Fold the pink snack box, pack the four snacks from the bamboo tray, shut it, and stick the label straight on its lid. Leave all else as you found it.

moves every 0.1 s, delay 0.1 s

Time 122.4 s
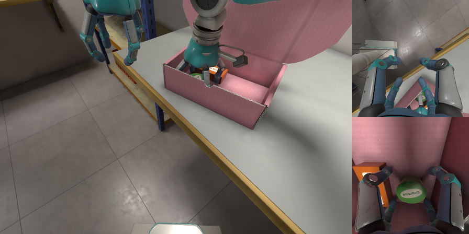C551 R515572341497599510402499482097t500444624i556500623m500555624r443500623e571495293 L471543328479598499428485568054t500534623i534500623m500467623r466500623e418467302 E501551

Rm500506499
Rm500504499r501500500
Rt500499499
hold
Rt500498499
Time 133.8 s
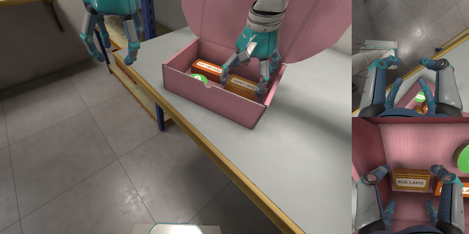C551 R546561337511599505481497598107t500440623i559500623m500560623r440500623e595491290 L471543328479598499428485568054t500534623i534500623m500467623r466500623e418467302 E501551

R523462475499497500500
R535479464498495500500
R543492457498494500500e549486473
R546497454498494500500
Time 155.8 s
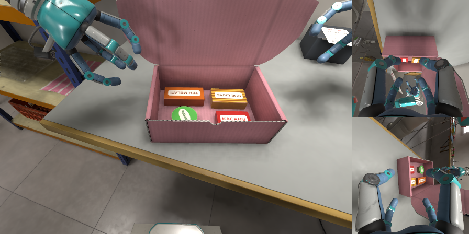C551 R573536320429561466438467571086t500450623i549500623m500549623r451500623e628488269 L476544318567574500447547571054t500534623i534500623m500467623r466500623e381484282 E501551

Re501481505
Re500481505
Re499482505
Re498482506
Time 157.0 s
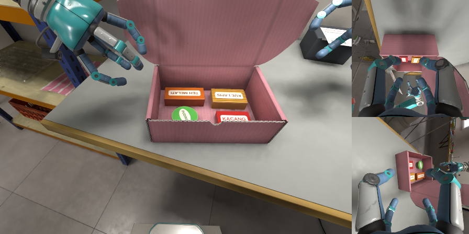C551 R574536326424561476445461574086t500450623i549500623m500549623r451500623e628475273 L481545319567574500448547571054t500534623i534500623m500467623r466500623e383485284 E501551

R513493553512522509500e494528498 L524511507
R507493552513521508500e489528501 L512512504
R499493547512520508500e488524503 L504512501
R478495529508514506500e492519500 L501513499
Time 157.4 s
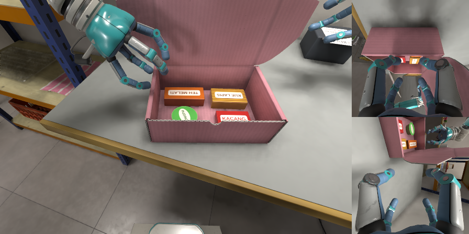C551 R578533350415551511476442578086t500450623i549500623m500549623r451500623e625487273 L489551322567574499448547571054t500534623i534500623m500467623r466500623e393489289 E501551

R459497511 L501513499
R467497501501502500500 L501510498
Lt500503501
Lt500504501
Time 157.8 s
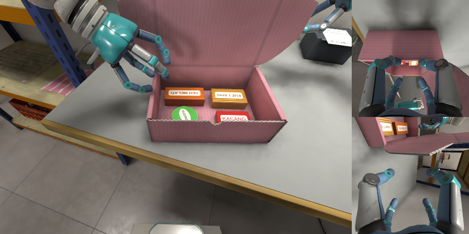C551 R567532356415547522485438577086t500450623i549500623m500549623r450500623e622492274 L490553323567574500448547572050t500530622i533500622m500467623r466500623e394491289 E501551

R501500500 Lt500505501i502500502
R501499498500499499500 Lt500506501
R507495487497499489500 L502509498t500507502i502500503
R513491476495498480500 L503510499i503500503
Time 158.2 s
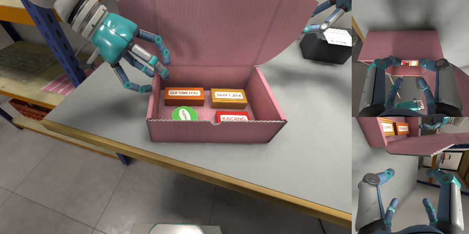C551 R567532354416549521483439577086t500450623i549500623m500549623r450500623e623492273 L489553323567575500448547572050t500530622i533500622m500467623r466500623e394491289 E501551

R511493475496499485500 L504510499t500508502
R505498479 Lt500509503
R501502480499499499500
R498502477500497500500 L503510499t500510503i504500504
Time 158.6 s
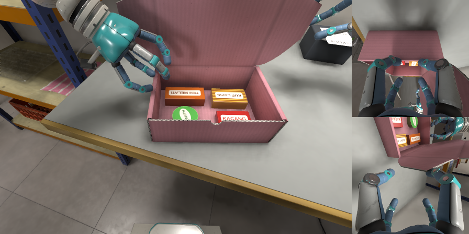C551 R571530344425564518473446580086t500450623i549500623m500549623r450500623e631482268 L490553323566575500448547572050t500530622i532500622m500467623r466500623e395491290 E501551

R491504473500493500500i501500500e508497490 Lt500511503
R484506473500489500500
R475504481500484500500 Lt500512502i505500503
R468503490500481501500i504500500 Lt500513502
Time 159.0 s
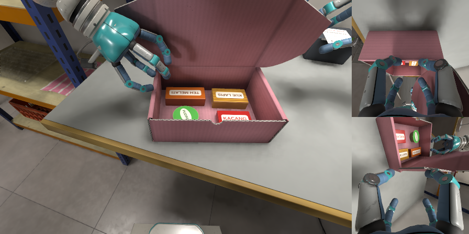C550 R566532333424565509463446576086t500451623i547500623m500549623r450500623e635481263 L490553323566575500448547572050t500530623i532500623m500467623r467500623e394491290 E501551

R463500504500480506500i505500500 Li506500503
R463499513499481511500i506500501 Lt500514502
R465499517498485517500i507500501 Lt500515502i507500503
R470499517496489520500
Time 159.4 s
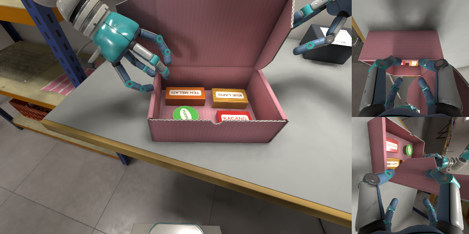C551 R552532334418556487450441564086t500451623i548500623m500549623r450500623e624488273 L490553323566575499448547572050t500531623i532500623m500467623r466500623e395491290 E501551

R476500515496494520500i505500500 Lt500516502
R481499514497499516500 Lt500517502i508500503
R490500509498501509500i501500500
Ri499500500 Lt500518502i509500503
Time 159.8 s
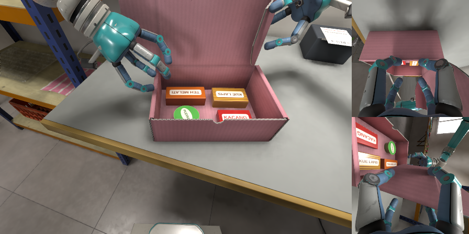C551 R543532339408532478461433563086t500451623i554500623m500549623r450500623e608498282 L490553323567575499448547572051t500531622i532500623m500467623r466500623e395491290 E501551

R499499502
Ri498500500 Lt500519502i510500503
Rt500510500i501500500m500490500r510500500
Rt500523501m500486501r514500501 Li511500503
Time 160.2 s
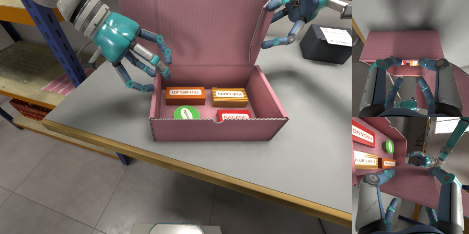C550 R542532340408531478462433563085t500451623i553500623m500549623r451500623e606498283 L490553323567575500448547572051t500531622i532500623m500467623r466500623e395491290 E501551

Rt500517504m500490503r510500503
Rt500525497m500480496r520500496 Lt500519502
Rt500502498i481500500m500480495r520500495 Li512500503
Rt500496498i486500503m500480495r520500495 Li513500503
